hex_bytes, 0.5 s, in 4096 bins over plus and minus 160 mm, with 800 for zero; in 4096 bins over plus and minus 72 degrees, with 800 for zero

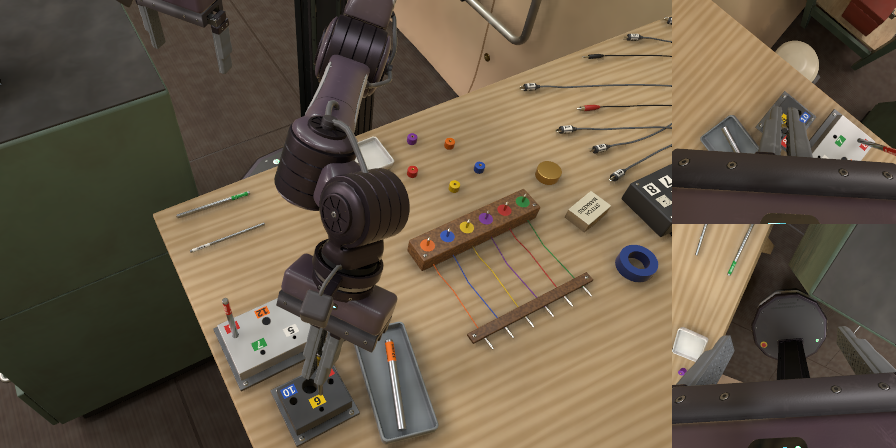R -210 570 720, 0 100 0, -89 0 47, 110. L -16 631 254, -22 89 -40, -88 -1 47, 5. Camera 784, 1 81 58, 100 -1 0

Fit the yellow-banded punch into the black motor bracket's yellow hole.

7FA8037FE8008008000008047B78D2800800800FFC
